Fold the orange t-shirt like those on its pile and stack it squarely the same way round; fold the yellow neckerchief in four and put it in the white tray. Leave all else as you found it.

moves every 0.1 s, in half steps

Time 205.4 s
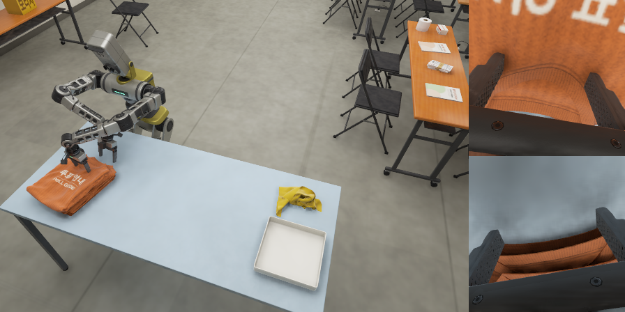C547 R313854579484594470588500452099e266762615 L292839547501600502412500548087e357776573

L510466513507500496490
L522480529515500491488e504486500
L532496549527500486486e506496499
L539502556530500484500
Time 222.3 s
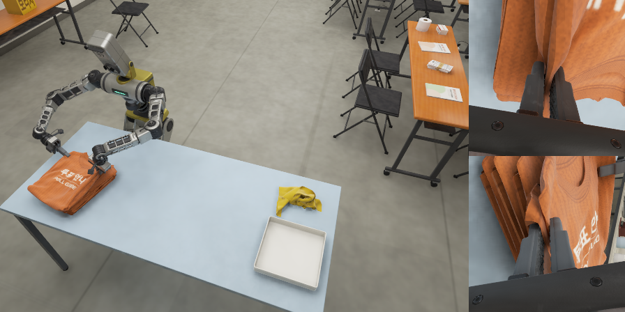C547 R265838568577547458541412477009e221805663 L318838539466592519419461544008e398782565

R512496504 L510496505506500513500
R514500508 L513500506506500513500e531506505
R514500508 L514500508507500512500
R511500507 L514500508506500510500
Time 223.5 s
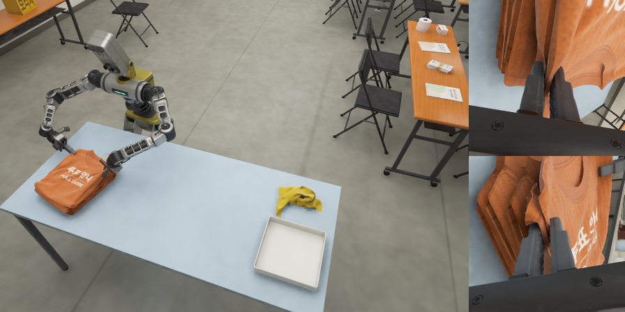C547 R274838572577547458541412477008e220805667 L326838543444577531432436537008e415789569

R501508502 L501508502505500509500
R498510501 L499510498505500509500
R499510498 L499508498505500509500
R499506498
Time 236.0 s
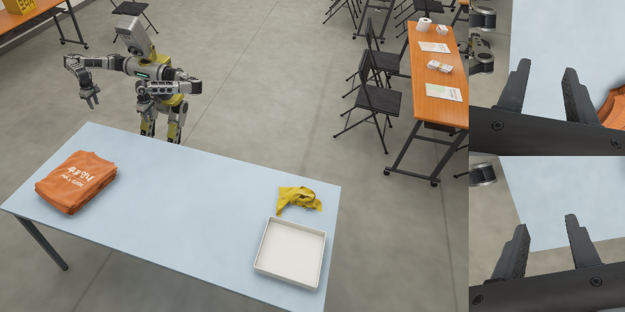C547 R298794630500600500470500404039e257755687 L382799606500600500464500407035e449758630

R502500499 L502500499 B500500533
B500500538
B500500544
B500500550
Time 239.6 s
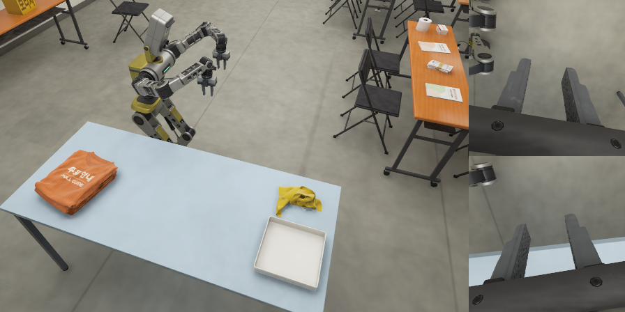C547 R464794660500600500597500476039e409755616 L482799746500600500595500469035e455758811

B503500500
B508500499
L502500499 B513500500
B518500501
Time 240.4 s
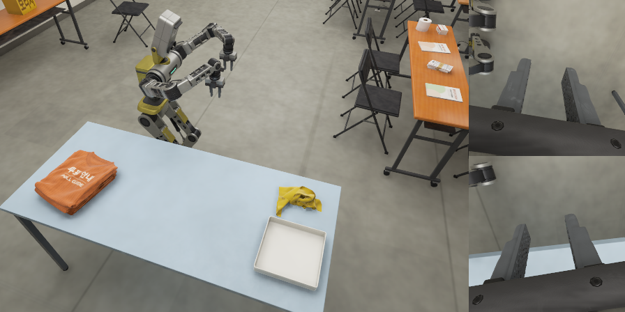C547 R477794656500600500597500476039e423755611 L496799741500600500595500469035e468758806

B541500500
B545500500
B549500501
B553500501
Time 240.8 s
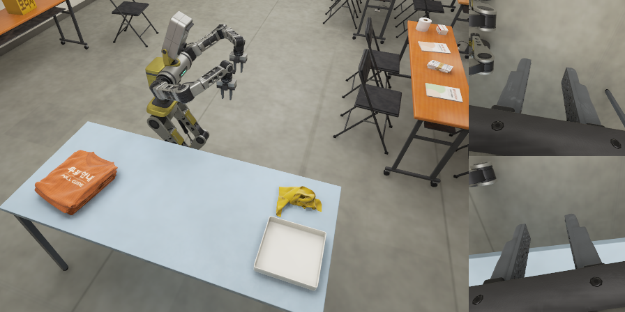C547 R496794650500600500597500476039e441755605 L514799736500600500595500470035e486758801

B556500500
B559500500
B563500500
B566500501
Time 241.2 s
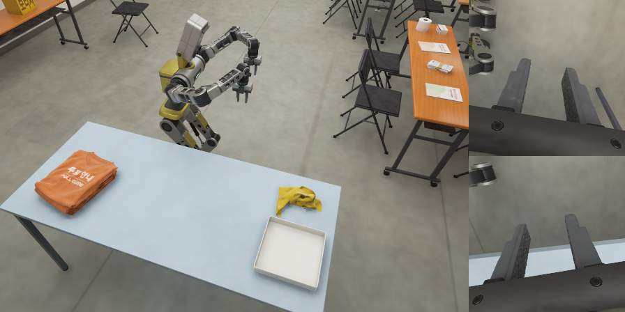C547 R520794642500600500597500476039e465755598 L538799728500600500595500470035e510758793

B568500501
B569500501
B571500500
B573500500
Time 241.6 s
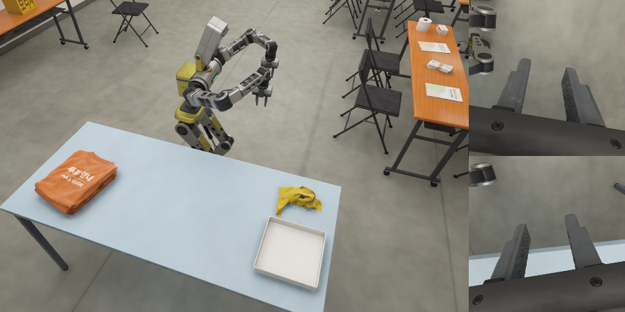C547 R548794633500600500597500477039e494755589 L566799719500600500595500470035e538758784

B575500500
B575500501
B576500501
B576500501
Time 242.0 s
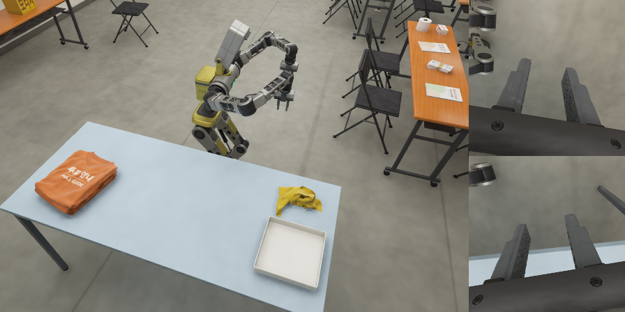C547 R579794623500600500597500477039e525755579 L597799709500600500595500470035e569758774

B576500500
B575500500
B575500500
B574500501
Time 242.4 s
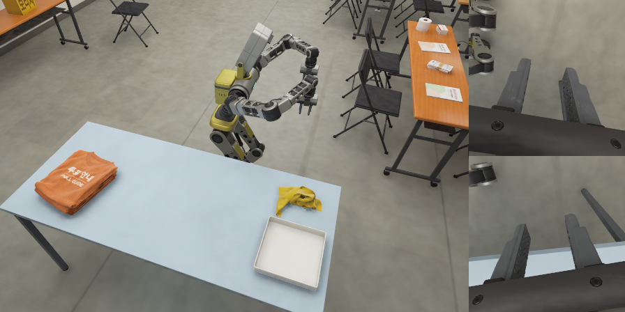C547 R610794614500600500597500477039e556755569 L628799699500600500595500470035e600758764

B572500501
B570500501
B568500500
B566500500
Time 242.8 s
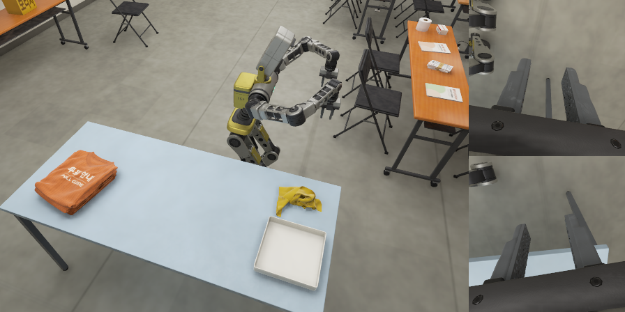C547 R639794605500600500597500477039e585755560 L657799690500600500595500470035e629758755

B564500500
B561501501
B557501501
B554500500
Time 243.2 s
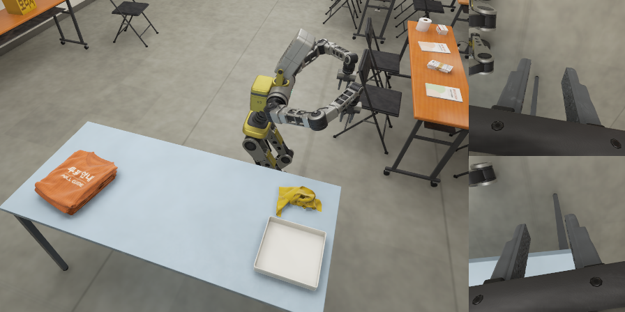C547 R665794597500600500597500477039e610755552 L682799683500600500596500470035e654758747

B550499500
B546500500
B542500500
B538500500
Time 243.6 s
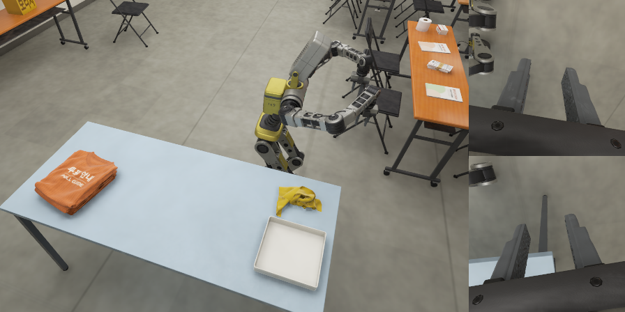C547 R684794591500600500597500477039e629755546 L702799677500600500596500470035e673758741

B534500501
B529500501
B525500500
B520500500
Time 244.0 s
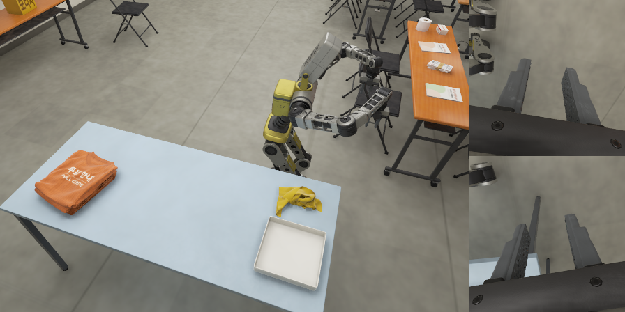C547 R696794587500600500597500477039e642755542 L714799673500600500596500471035e685758737

B515500500
B509500500
B504500500
hold
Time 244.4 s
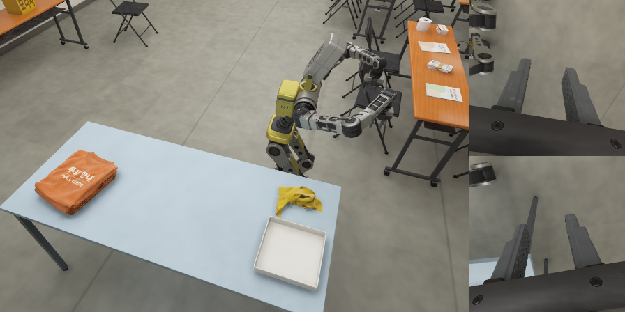C547 R701794586500600500597500477039e646755541 L718799671500600500596500471035e690758736

hold
hold
hold
B500500499
B500500495
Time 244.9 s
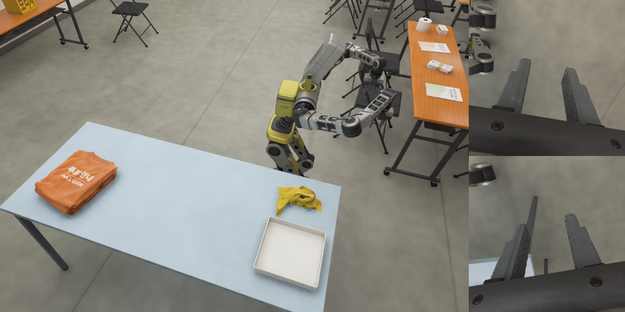C547 R700794585500600500597500477039e646755541 L718799671500600500596500470035e690758736

B501500488
B502500480
B503500472
R499500498 L501500497 B504500464
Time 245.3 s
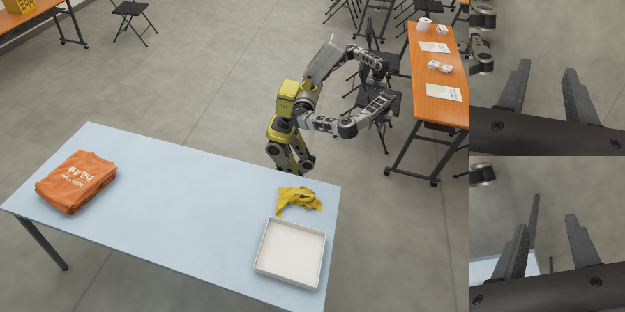C547 R697794579500600500596500471039e641755538 L720799663500600500593500464035e695758731

B504500457
B505500451
B505500445
B506499439
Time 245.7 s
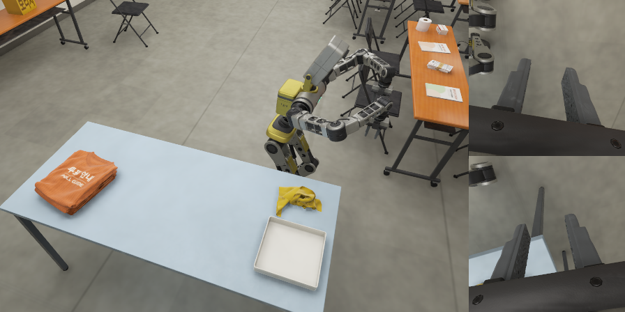C547 R687794564500600500590500456039e626755533 L723799644500600500587500450035e708758716

R499500498 B506499434
L499500498 B507500429
B507500425
B507499421
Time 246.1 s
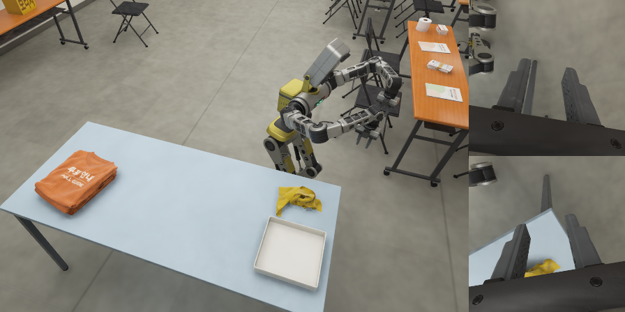C547 R670794547500600500579500438039e605755529 L723799617500600500574500433035e723758691

B507499419
B508499417
L500500500 B508500416
B508500415
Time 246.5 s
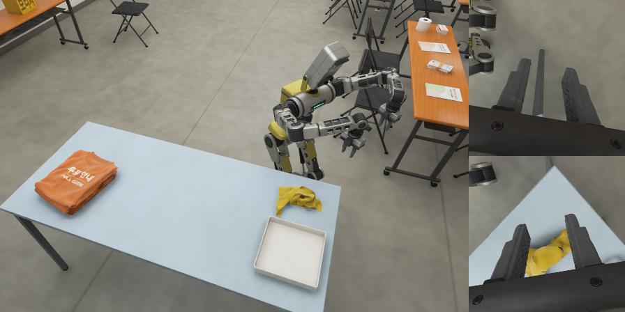C547 R646794532500600500561500421039e578755531 L714799586500600500555500417035e733758659

B508500415
B508499416
B508499418
B507499421
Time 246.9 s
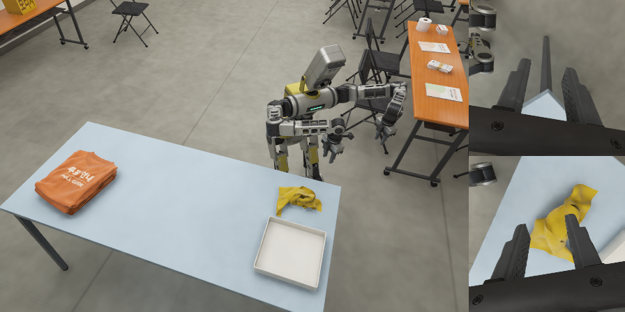C547 R619794523500600500539500408039e553755539 L699799559500600500533500406035e734758624

B507500424
B507500428
B507500432
B506499437
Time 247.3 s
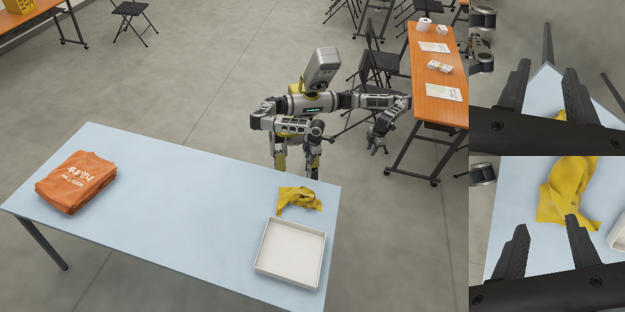C547 R595794521500600500519500402039e534755551 L681799540500600500512500401035e729758595

B505499442
B504500449
B504500456
R503500501 L503500501 B504500462
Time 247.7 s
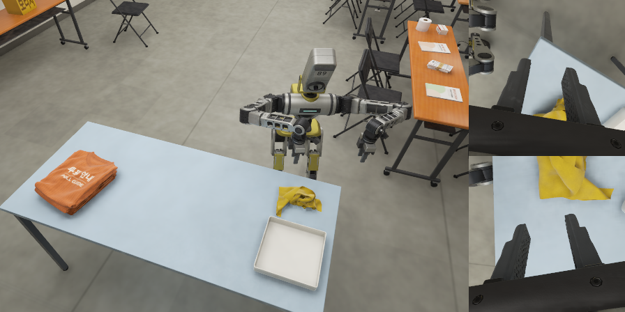C547 R579794523500600500504500400039e522755562 L666799529500600500497500400035e721758575

B503500469
B502500477
B501500485
R502500499 L503500501 B501500493
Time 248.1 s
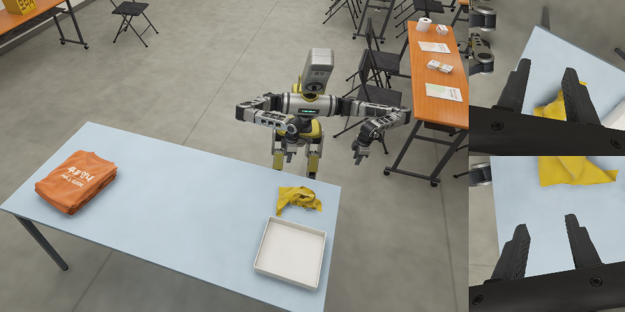C547 R572794524500600500498500400039e517755568 L659799525500600500491500400035e717758566

B506500498
R502500499 B519500500
B535500500
B548500500
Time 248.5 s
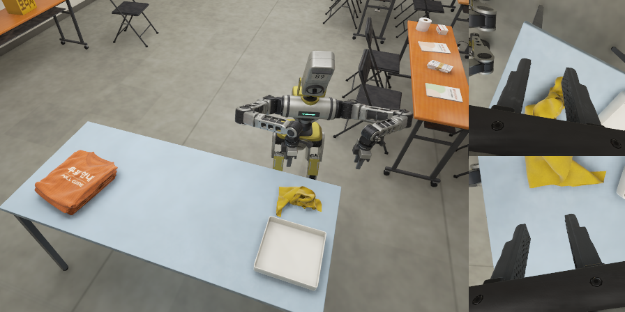C547 R571794515500600500498500400039e516755561 L659799515500600500491500400035e716758559

B554500500
L500500500 B553500499
B545500499
B532500500
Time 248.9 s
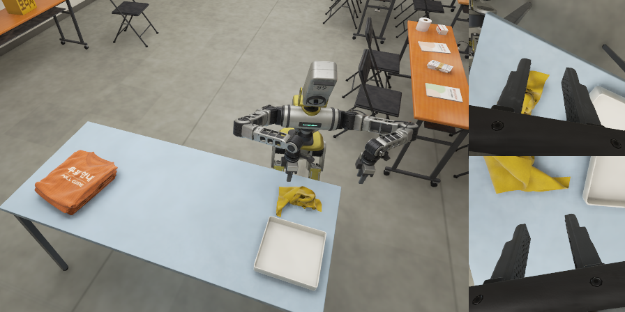C547 R569794493500600500498500400039e514755539 L656799493500600500491500400035e714758537

B515500500
hold
hold
hold
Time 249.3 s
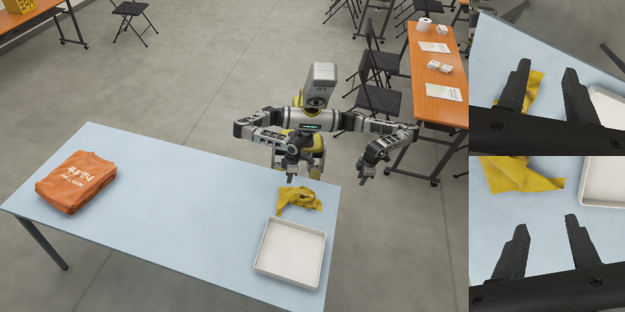C547 R569794492500600500498500400039e513755535 L656799492500600500491500400035e714758533

hold
hold
hold
R507514503507488500500
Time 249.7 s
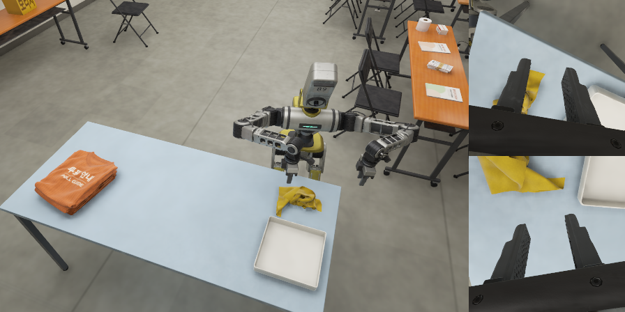C547 R569794492500600500499500400039e513755535 L656799492500600500491500400035e714758533

R512528504513474502500
R516534507516468504500
R516532507516468504500
R514532508517470501500e525506483
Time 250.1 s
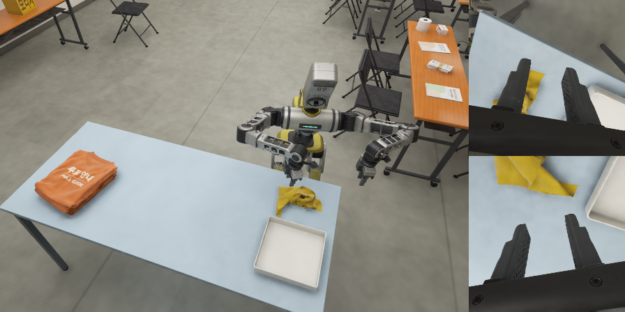C547 R572801493496599512521512403039e518758531 L656799492500600500491500400035e714758533

R513534506517470501500e527498486
R513532506515470502500e528502485
R515532505515470502497e530506484
R513532506516470504500e532508483
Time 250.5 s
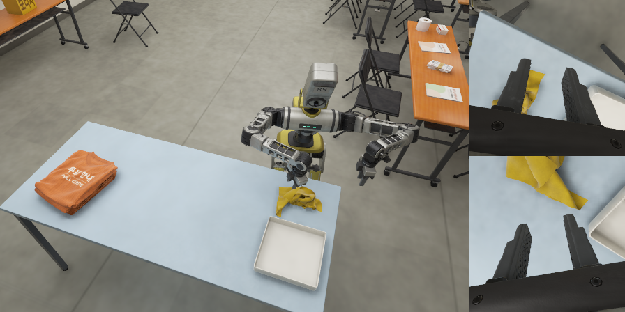C547 R575808494491597523542524413036e523759528 L656799492500600500491500400035e714758533

R513532506516468504500e535506484
R512532504515468502500e536500485
R512532504515470502500e537500487
R512530504515470502500e538504486
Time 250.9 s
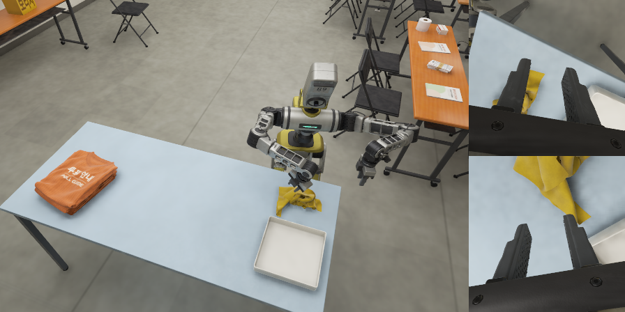C547 R577815495482593531560535428036e531759525 L656799492500600500491500400035e714758533

R512532504515470502500e538508486
R512532504515470502500e541506487
R512532504515470502500e544506487
R514530503515470502500e544514487
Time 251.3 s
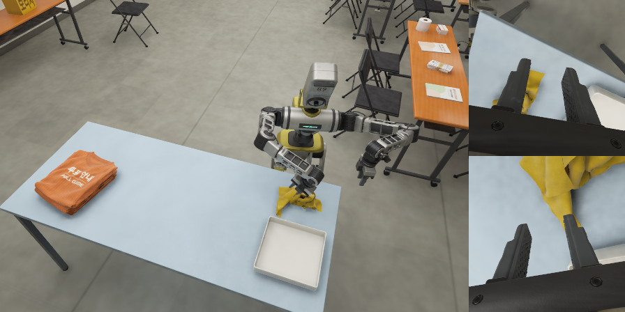C547 R580822496473589537573544448036e540761523 L656799492500600500491500400035e714758533

R514530503516470504500e546512491
R512532504516470504500e547510493
R511532503515470502497e542516493
R511532503515468502500
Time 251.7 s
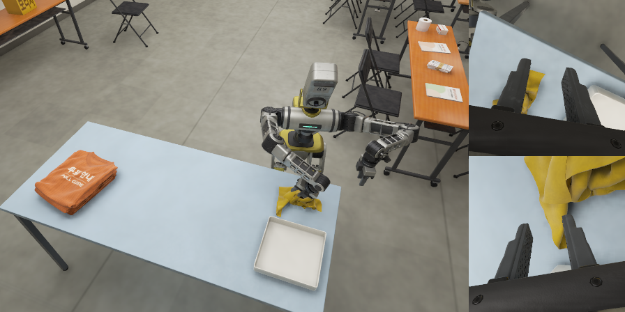C547 R583829497462583540581551472033e550764521 L656799492500600500491500400035e714758533

R511530503515468502500
R513530502515470502500
R510530501515470502500
R509534504518468503500
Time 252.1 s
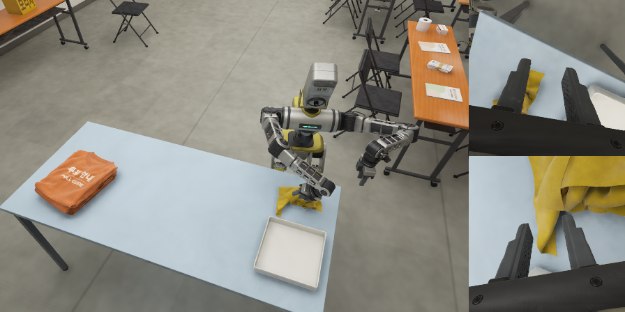C547 R585835497451578540584554498033e558771520 L656799492500600500491500400035e714758533

R506536506518468503500
R504538507516468504500
R502534508515470502500
R502522503510480501500
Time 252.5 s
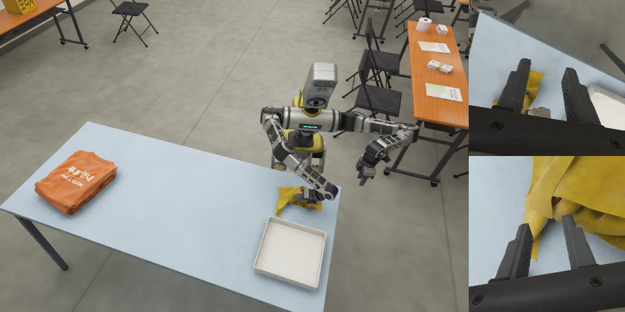C547 R586843499441572537580555523033e564777520 L656799492500600500491500400035e714758533

hold
hold
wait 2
R501500502
hold
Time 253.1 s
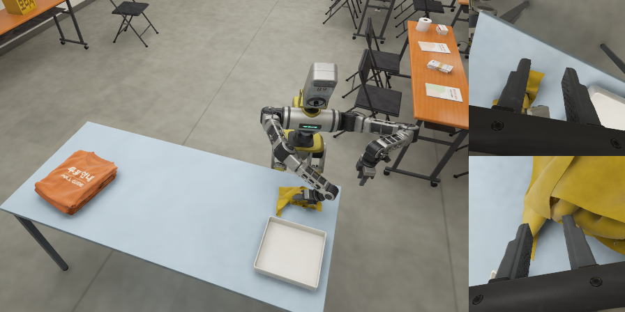C547 R586843499440571536580555524033e565778520 L656799492500600500491500400035e714758533

R499500503
hold
R500500500
hold
R498502501
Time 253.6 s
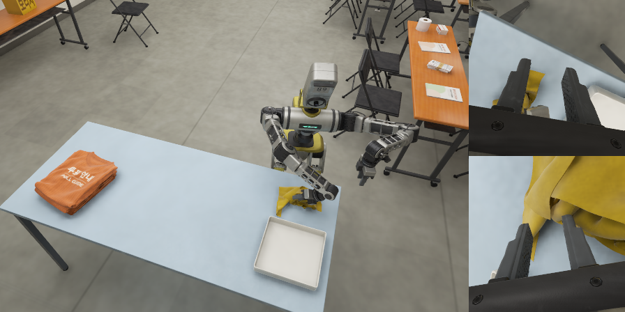C547 R586843499440572536580555524033e565778520 L656799492500600500491500400035e714758533

R489508502
R480514503
R478518502
R479518504
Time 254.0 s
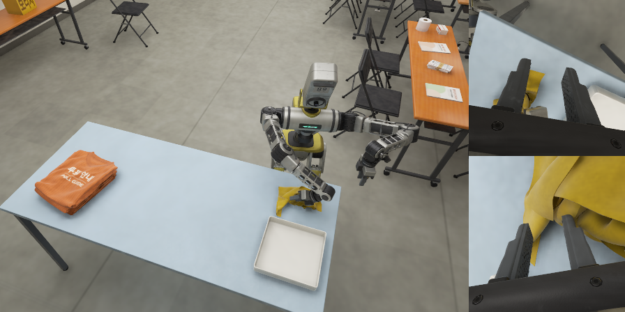C547 R582846500440572536580555524033e562779519 L656799492500600500491500400035e714758533

R483514503
R489510505
R493506504
R493506504
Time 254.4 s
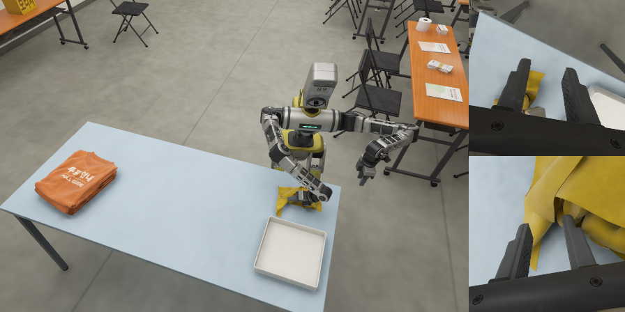C547 R580848501440571536580555524033e559779519 L656799492500600500491500400035e714758533

R493508504
R493508504
hold
hold
R500500500
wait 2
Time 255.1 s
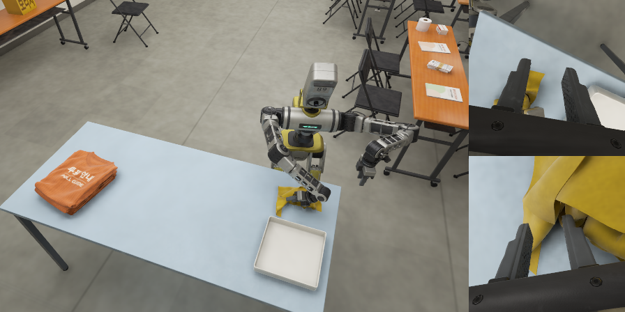C547 R579849501440572536580555524033e558779519 L656799492500600500491500400035e714758533

R496500498
R491500496
R489502497
R491504501
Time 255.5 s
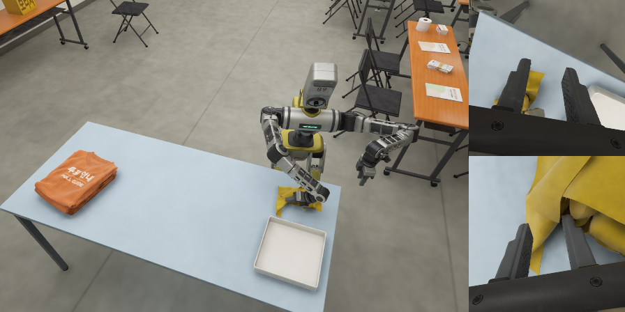C547 R577850501440572536580555524033e557779519 L656799492500600500491500400035e714758533

R494506501
R494504501
R494502501
R493498500
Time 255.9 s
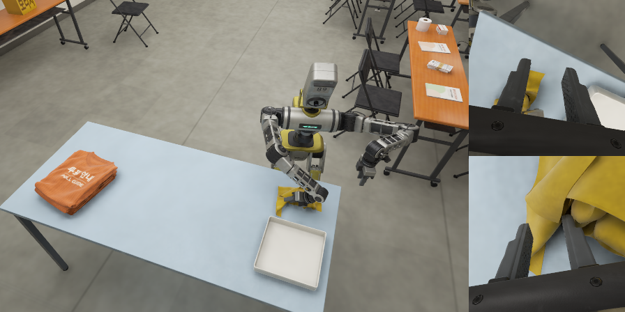C547 R576850501440571536580555524033e556780519 L656799492500600500491500400035e714758533

R493498500
R493496500
R495498499
hold
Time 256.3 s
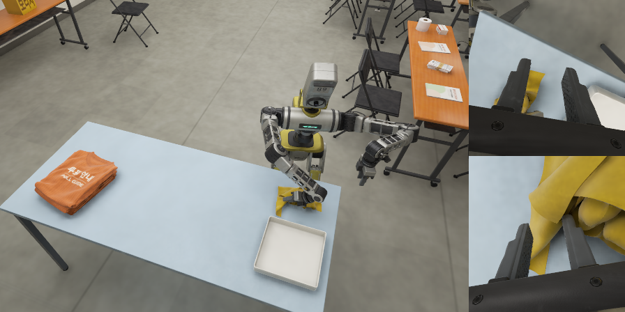C547 R574850501440572536580555524033e554779519 L656799492500600500491500400035e714758533

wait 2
R498502501
R495502503
R493504504
R493504504
